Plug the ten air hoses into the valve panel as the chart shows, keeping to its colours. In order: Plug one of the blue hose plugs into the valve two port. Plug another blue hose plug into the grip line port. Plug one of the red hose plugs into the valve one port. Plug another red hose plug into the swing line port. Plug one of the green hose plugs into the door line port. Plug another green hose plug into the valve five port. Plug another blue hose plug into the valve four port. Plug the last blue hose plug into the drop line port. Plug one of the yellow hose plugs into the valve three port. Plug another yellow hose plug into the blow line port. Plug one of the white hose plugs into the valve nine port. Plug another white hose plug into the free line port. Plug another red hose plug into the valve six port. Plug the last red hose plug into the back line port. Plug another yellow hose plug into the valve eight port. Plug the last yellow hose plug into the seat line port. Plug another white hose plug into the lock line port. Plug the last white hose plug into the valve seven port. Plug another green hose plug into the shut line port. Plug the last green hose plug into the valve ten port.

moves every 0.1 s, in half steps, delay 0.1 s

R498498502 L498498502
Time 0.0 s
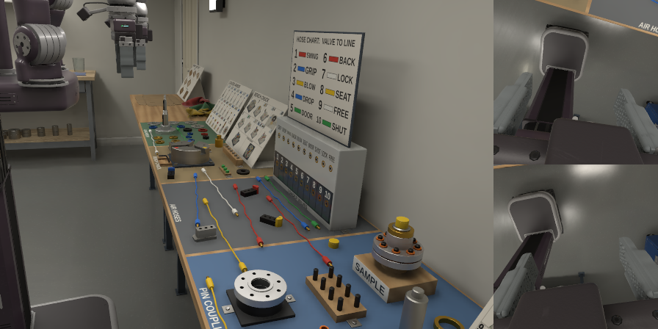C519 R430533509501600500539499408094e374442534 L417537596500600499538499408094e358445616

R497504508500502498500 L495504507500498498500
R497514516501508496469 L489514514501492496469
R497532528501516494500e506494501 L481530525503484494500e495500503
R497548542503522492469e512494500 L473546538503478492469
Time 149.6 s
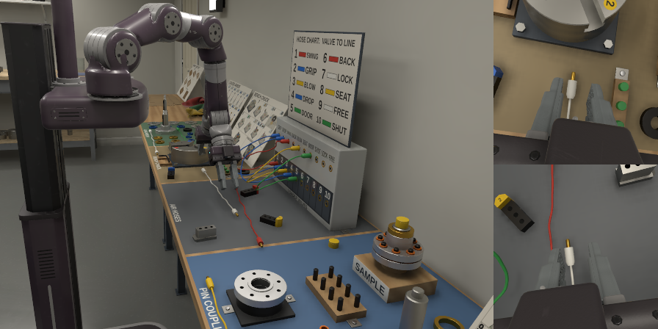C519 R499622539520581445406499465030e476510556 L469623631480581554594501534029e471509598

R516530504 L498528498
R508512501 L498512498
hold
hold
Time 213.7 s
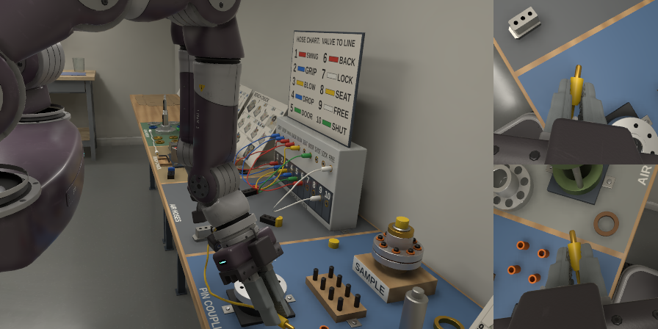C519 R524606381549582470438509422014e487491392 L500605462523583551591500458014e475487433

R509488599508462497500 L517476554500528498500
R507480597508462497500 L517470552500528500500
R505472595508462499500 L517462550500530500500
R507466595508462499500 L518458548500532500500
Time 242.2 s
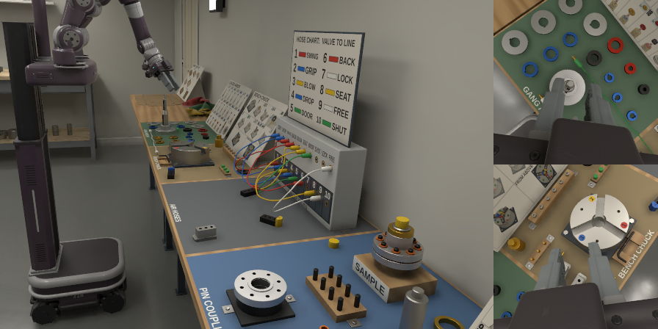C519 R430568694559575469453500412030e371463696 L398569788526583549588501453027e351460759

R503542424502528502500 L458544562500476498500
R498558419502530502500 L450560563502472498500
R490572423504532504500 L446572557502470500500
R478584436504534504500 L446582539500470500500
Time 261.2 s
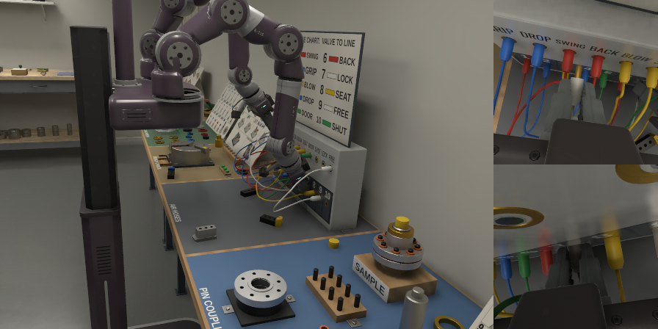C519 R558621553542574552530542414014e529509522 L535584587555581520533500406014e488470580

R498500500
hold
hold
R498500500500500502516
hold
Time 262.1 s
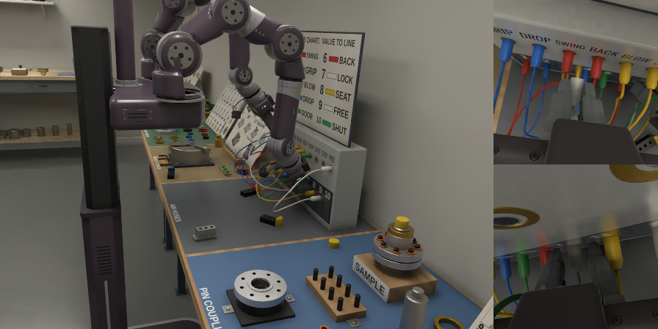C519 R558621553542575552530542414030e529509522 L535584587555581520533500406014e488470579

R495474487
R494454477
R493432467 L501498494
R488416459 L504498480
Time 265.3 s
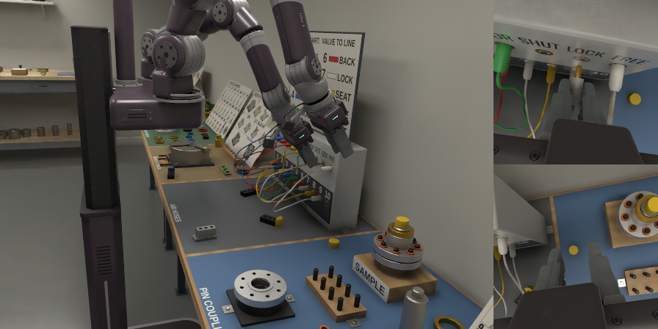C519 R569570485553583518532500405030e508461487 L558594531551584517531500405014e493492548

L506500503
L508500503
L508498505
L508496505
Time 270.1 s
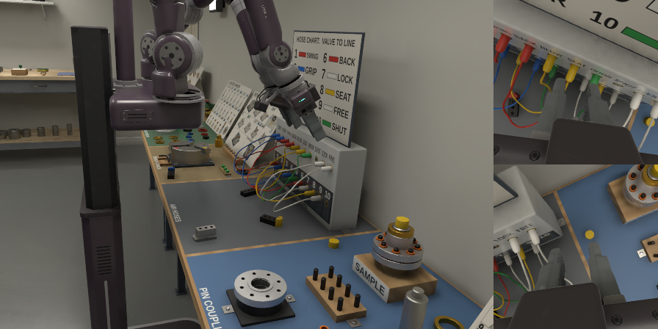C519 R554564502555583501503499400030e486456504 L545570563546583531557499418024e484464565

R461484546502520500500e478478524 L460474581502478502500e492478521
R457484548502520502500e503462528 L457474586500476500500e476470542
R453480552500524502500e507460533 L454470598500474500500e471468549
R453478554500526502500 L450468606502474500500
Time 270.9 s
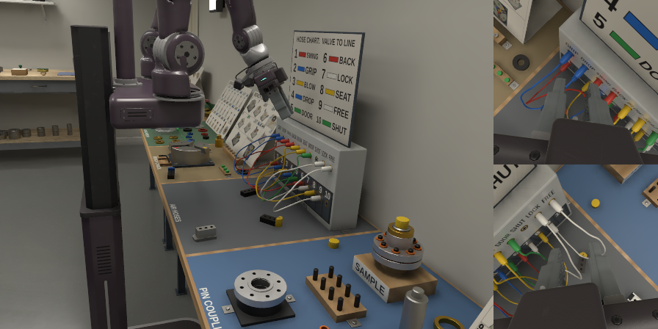C519 R535556524552584483469500405030e481444517 L527557603533583545582499443024e472450585

R455482548502524502500e472498517 L453470592502474500500
R464484539500520502500e483500514 L463476571502480500500
R475490528500514502500e491500511 L473484550502486500500
R489494513 L485490527502492500500
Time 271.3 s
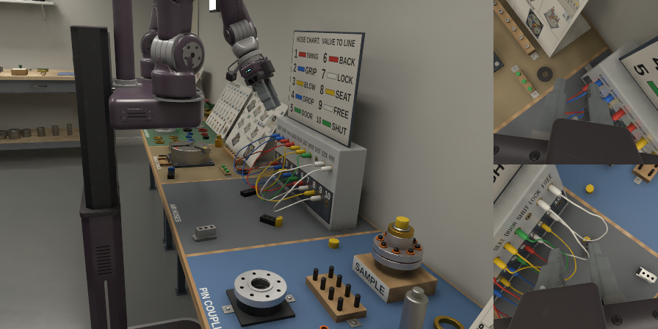C519 R526553532548584476456499410030e476444520 L520552618526583549589499455024e466446592

R498498504502502500500
hold
L500498498
hold
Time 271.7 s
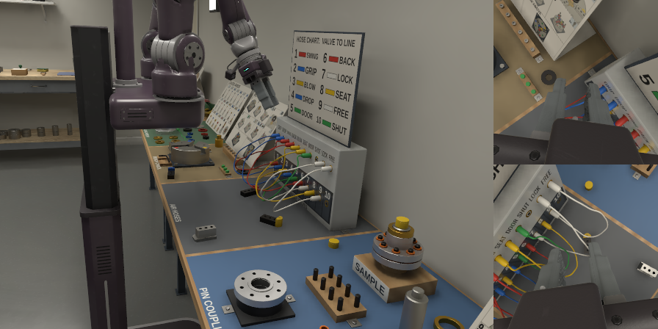C519 R526553533547585476455500411030e476444520 L519552619525583550590499456024e466446593

hold
hold
R500498498
hold
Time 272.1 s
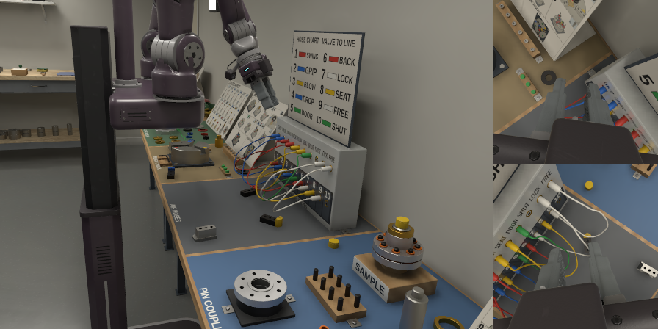C519 R526553533547585476455500411030e476444520 L519552619525583550590499456024e466446593

hold
hold
B500501500
B499504500
B498509500
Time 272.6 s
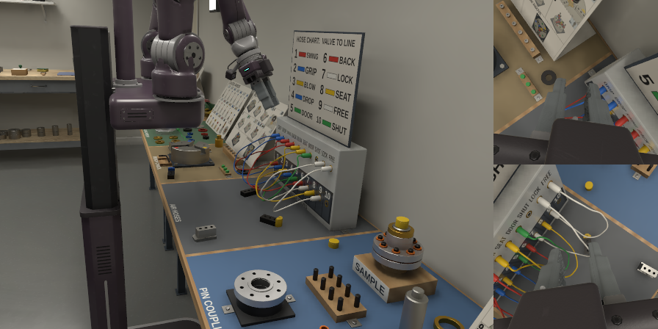C519 R527553533547585476455500411030e476444521 L519552619525583550590499456024e466446593

B497515500
B496521500
B495527500
B494533500
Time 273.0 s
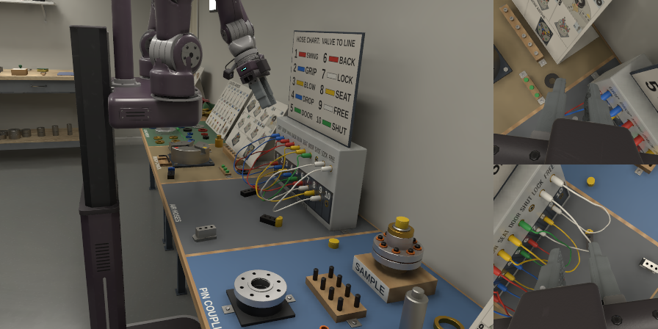C519 R523553539547585476455500411030e472444528 L516552625525583550590500456024e462446601

B493538500
B492543500
B491547500
B491552500
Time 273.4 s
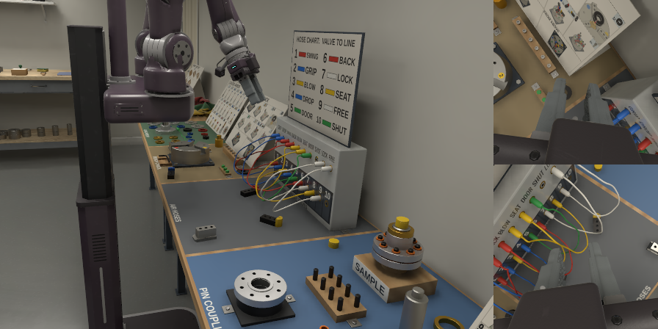C519 R515553554547585476455500411030e463444544 L508552640525583550590500456024e453446616

B490556500
B489560500
B488563500
B488566500
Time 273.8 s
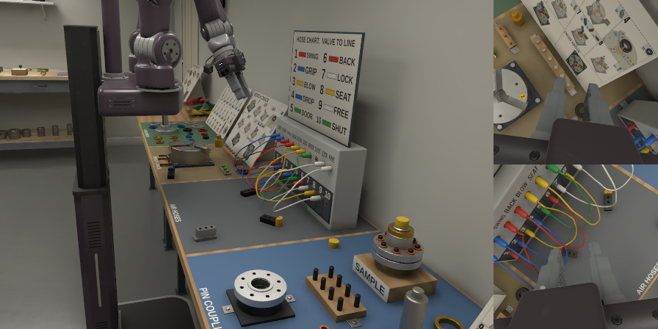C519 R503553575547585476455500411030e451444566 L496552662525583550590500456024e441446639

B487568500
B487571500
B487573500
B486574500
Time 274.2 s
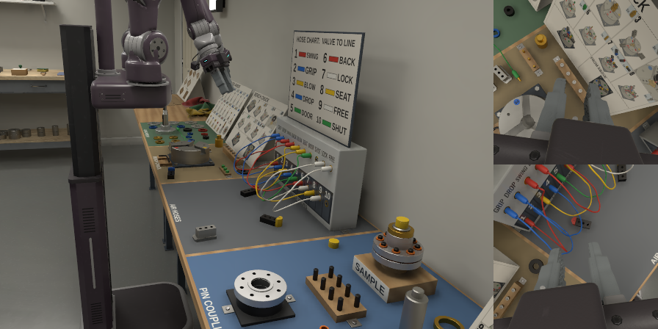C519 R489553601547585476455500411030e437444593 L481552688525583550590499456024e426446665

B486574500
B486575500
B486575500
B486574500
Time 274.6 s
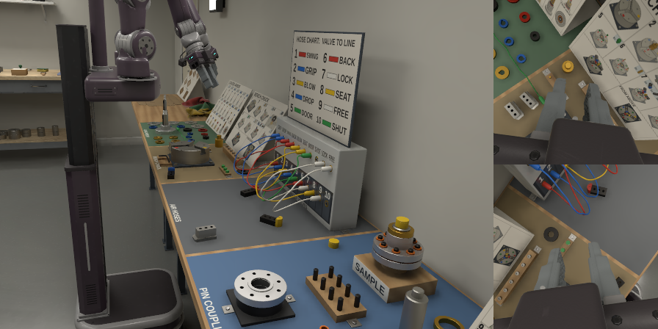C519 R473553630547585476455500411030e421444621 L466552717525583550590499456024e411446693

B487573500
B487573500
B487570500
B487568500
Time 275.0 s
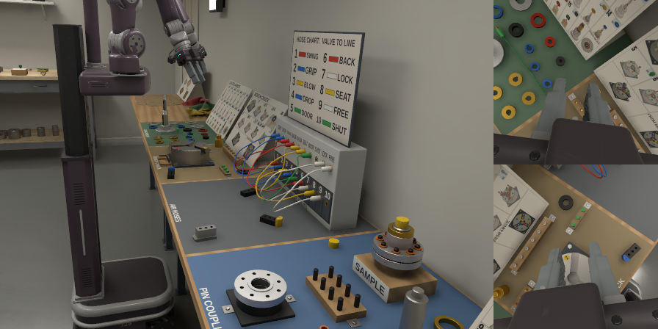C519 R458553658547585476455500411030e406444648 L451552744525583550590499456024e396446721

B488565500
B488562500
B489558500
B490554500
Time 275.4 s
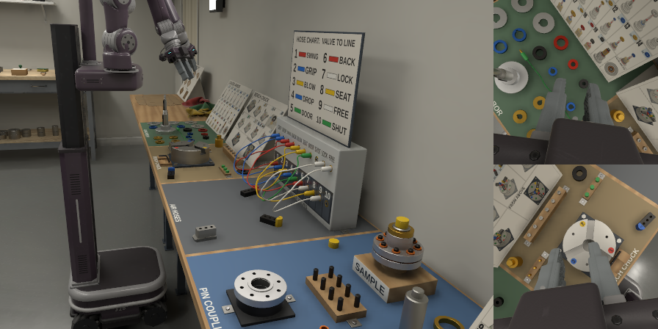C519 R445553682547585476455500411030e393444672 L437552769525583550590499456024e383446744

B491550500
B492545500
B493540500
B493535500
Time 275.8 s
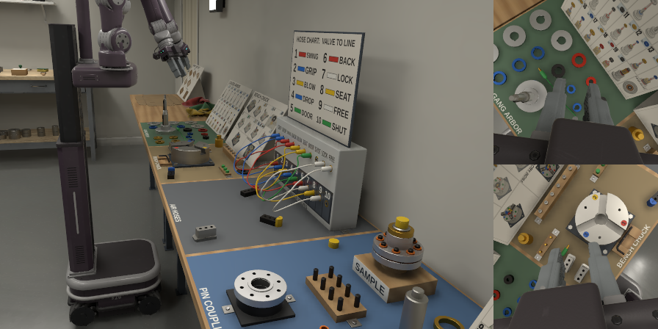C519 R434553700547585476455500411030e384444689 L427552787525583550590499456024e373446762

B494531500
B495525500
B497519500
B498513500
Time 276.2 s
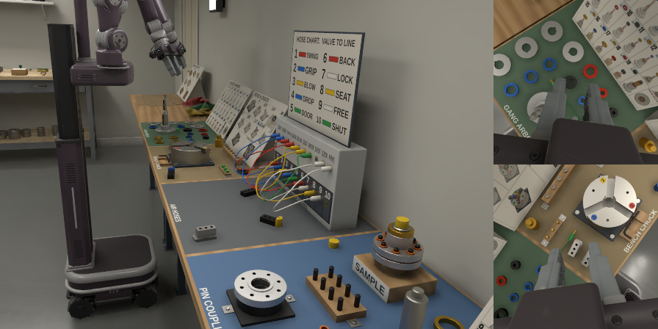C519 R428553711547585476455500411030e378444699 L421552798525583550590499456024e368446771

B499507500
hold
hold
hold
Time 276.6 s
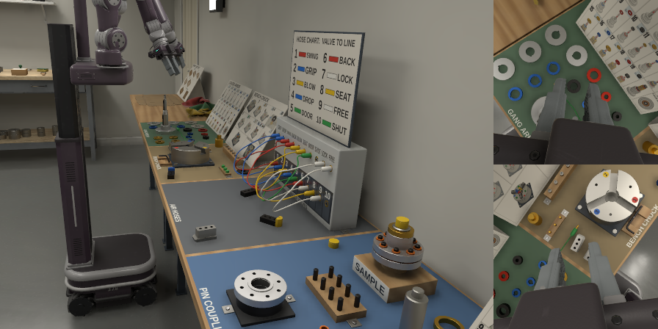C519 R427553713547585476455500411030e377444701 L420552800525583550590499456024e367446773

hold
hold
R498512502500504500500 L498514504500496500500
R498528500500512500500 L498530502500490500500
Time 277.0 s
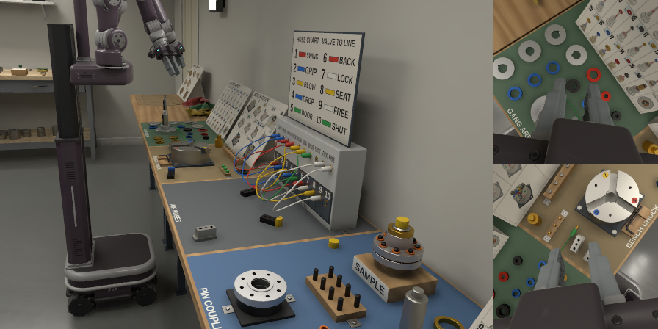C519 R428553713547585476455500411030e378444702 L420552800525583550590499456024e368447773

R498550500500520500500 L498554504500482500500
R500568502500526500500 L499572506500474500500
R502580504502530502500 L499584510500470500500
R499584506502534502500 L499588510500470498500
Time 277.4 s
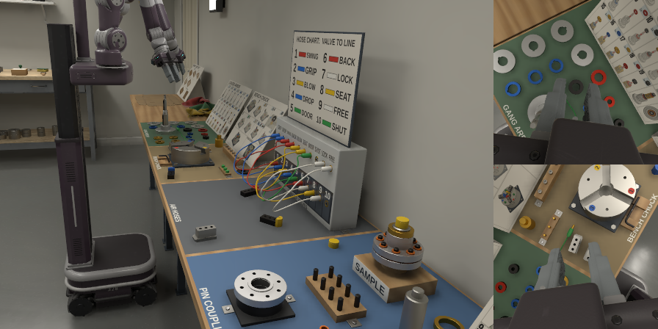C519 R428565713543585469441500419030e388453714 L420565801517583554596500471024e382456772

R497584508502534500500 L499590510500468498500
R495584506502534500500 L497590510500466500500
R496584504502534500500 L493594505500466500500
R494586501504534500500 L494600501500466498500
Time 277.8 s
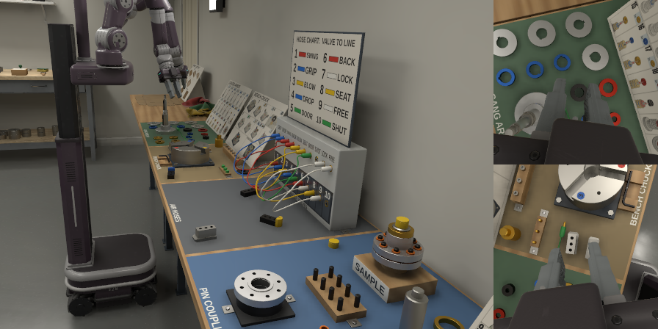C519 R428584715532585459423499437030e399469727 L420585804503582557600500495024e398474771

R494588499504532500500 L494604499500466498500
R494586499504532500500 L494602499500466498500
R494586499502530500500 L494602499500468500500
R494584499502526500500 L496598498500472500500
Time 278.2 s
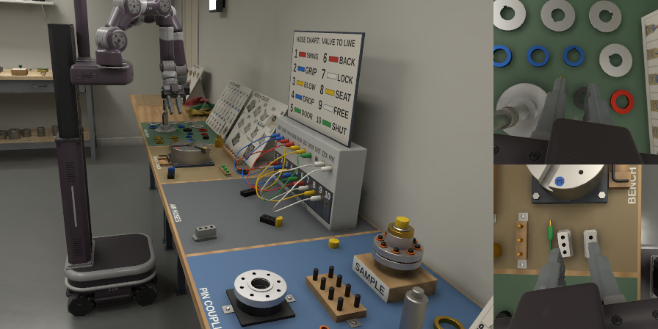C519 R427603715521586454409500458030e408487734 L419607804488582556598500520024e408495772

R496580500502520500500 L496590498500480498500
R498572500502512498500 L496578500500488498500
R498554498502506498500 L498556500
R496534498 L500536498498498498500
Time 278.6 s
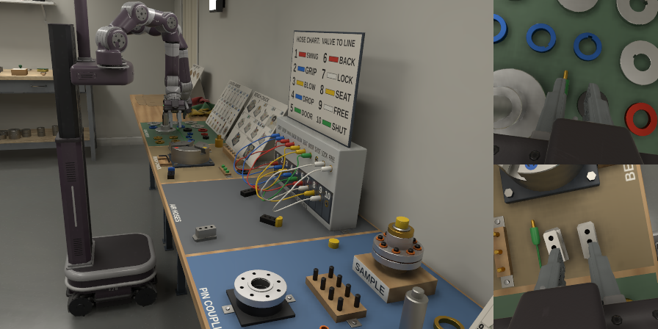C519 R427619714515586451405500470030e412502737 L418626804480581554594501533024e412512772

R496514500 L498516498
R498502502502498500500
hold
L500498500
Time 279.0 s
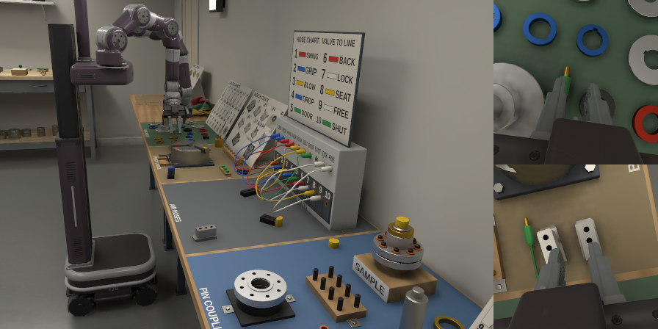C519 R426622715515586452405500470030e412503737 L418629804480582554594500534024e412514773

hold
hold
L500498498
hold
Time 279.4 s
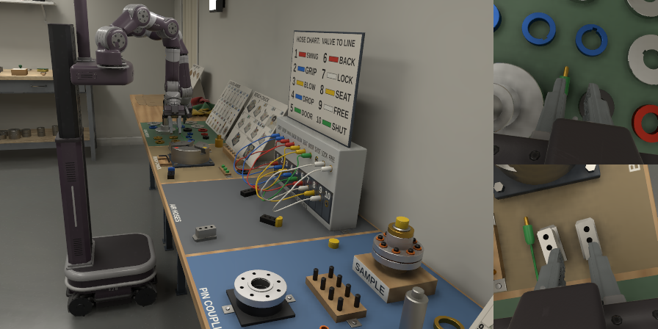C519 R427622715515587452405500470030e412503737 L418629804480582554594500534024e412514773

R498500498
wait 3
R498498500 L498500500
L494504499
L490508499
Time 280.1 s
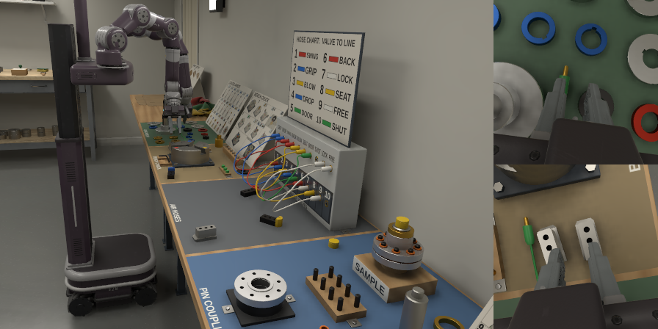C519 R427623714515587452405500470030e412504737 L418629804481582554594500534024e412514773

L490508499
L490506499
L490506499
L490508499
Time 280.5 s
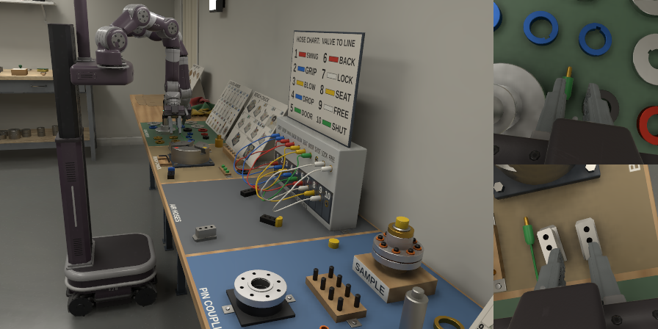C519 R427622714515587452405500470030e412504737 L417631804481582554594500534024e412516773

L492508501500502500500
L492508501
L492508499
L494510499
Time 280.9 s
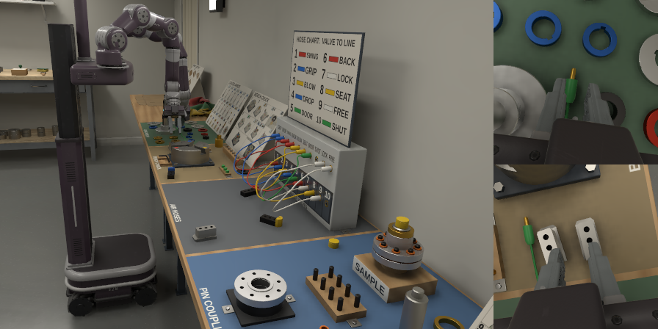C519 R427623714515587452405500470030e412504737 L415633804481582554594500533024e412518773

L496510500
L496510500
L498510500
L498510498
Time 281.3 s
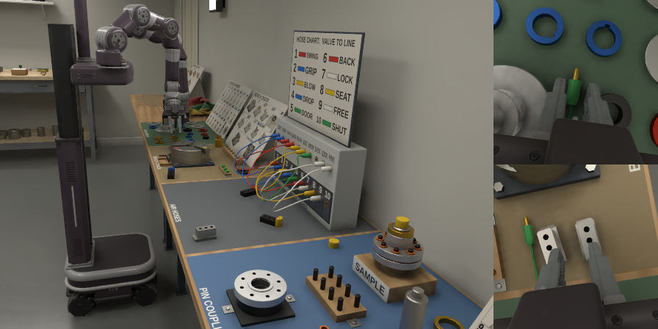C519 R427623714515587452405500470030e412504737 L414636804481582554594500533024e412520773

L498508498
L498510500
L498510500
L498508500
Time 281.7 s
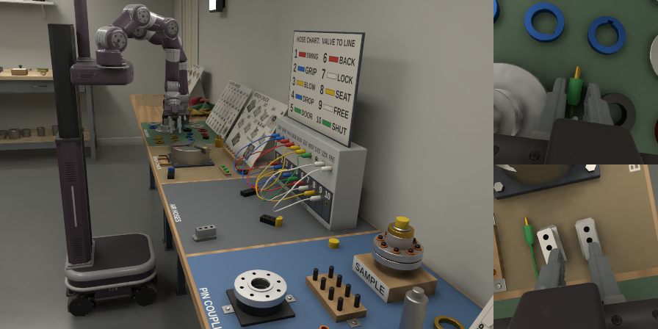C519 R427623714515587452405500470030e412504737 L415638804481582554594500533024e412523773

L500504498
hold
hold
L498500500500500500476
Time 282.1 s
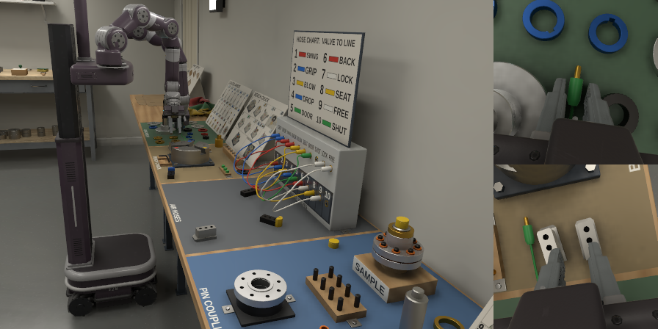C519 R426622714515587452405500470030e412504737 L415639804481582554594500533024e412523773

hold
hold
hold
hold
hold
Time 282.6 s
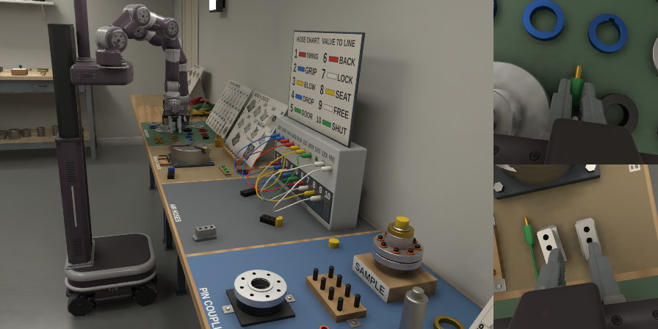C519 R427623714515587452405500470030e412504737 L415639804481582554594500533014e412523773

L498490500
L498478504
L495458508
R500498500 L493444511
R505500509 L492442523
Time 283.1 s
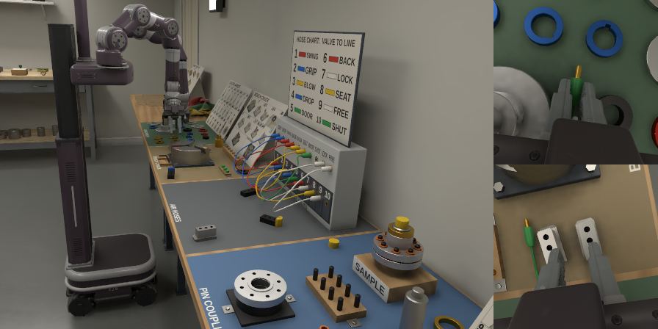C519 R427623714515587452405500470030e412504737 L414633805481582554594500533014e411515774

R516502522 L490452537
R532506545 L487470555
R546510563 L483484567
R548516567500498500500 L484494565
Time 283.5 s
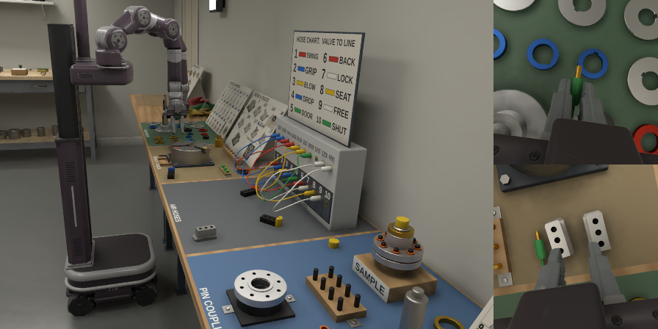C519 R432624721515587452405500470030e414506740 L412625815481582554594500533014e410509783

R544518561 L487498555
R530518541 L491496533
R518516522 L494496516
R507510507
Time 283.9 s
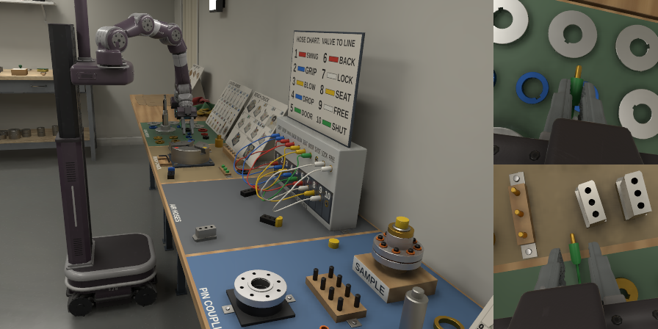C519 R440628732515586452405499469030e415513743 L410624825481582554594500533014e409508790

hold
hold
R498498500
R498502500
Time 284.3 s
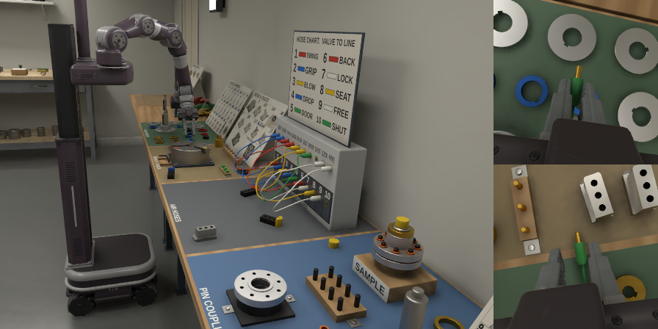C519 R441628733515586452405500469030e415513743 L410624825481582554594500533014e409508790

R496516498502500498500
R497530494
R497536494
R496534496
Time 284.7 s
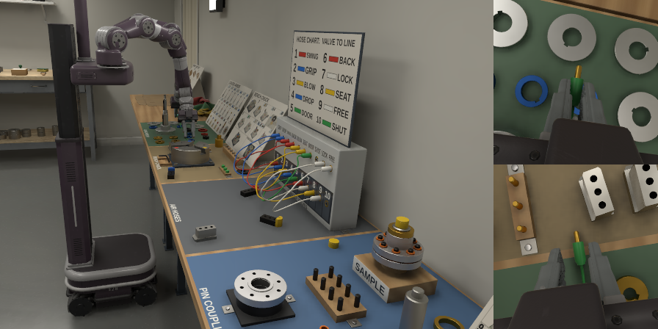C519 R440633732516587453405500469030e415518743 L410624825481582554594500533014e409508790

R496526498
R498518500
R500510500
R498504498
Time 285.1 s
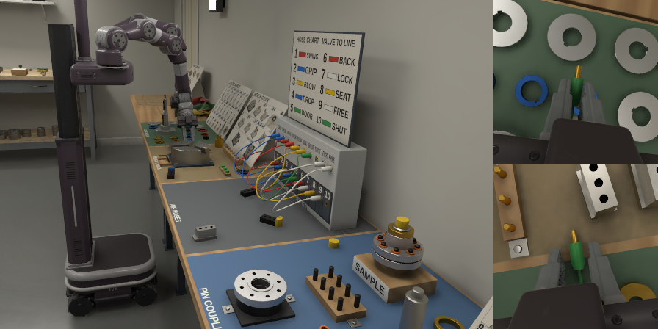C519 R440638732516587453405500469030e415523743 L410624825481582554594500533014e409508790

R498500498
hold
R498500498500502500470
hold
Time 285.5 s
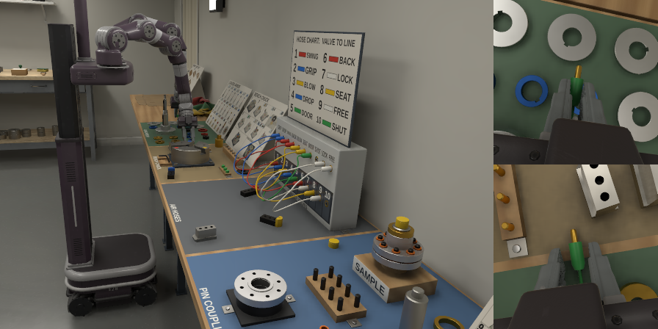C519 R440639732516587453405501470014e415523743 L410624825481582554594500533014e409508790

hold
hold
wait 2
R498486498 L498492498
R498470498 L498486498
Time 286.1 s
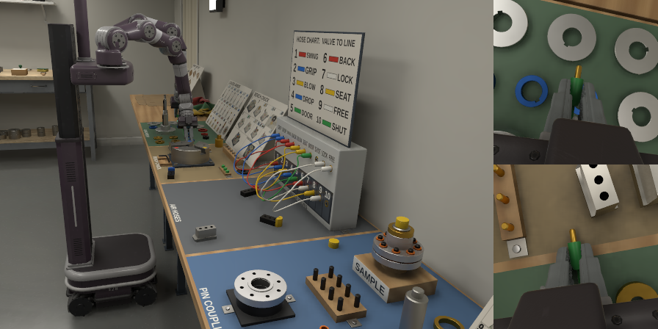C519 R440638732515587453405501470014e415522743 L410624825481582554594500533014e409508790

R501450494500498500500 L500476498
R505438492500496498500 L502468496500502500500
R511434487500494498500 L507460495
R516438481500492498500 L511454493500504500500
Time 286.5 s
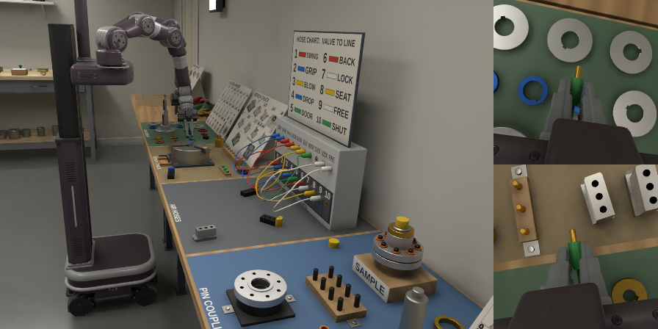C519 R441626731518587454406502467014e415510741 L411618825482582554595500532014e408502790

R522436480500488496500 L515444487500506500500
R526430480501482492500 L522434482502510500500
R528422481503478490500 L526426476502514500500
R528422481503476490500 L527422474500518500500
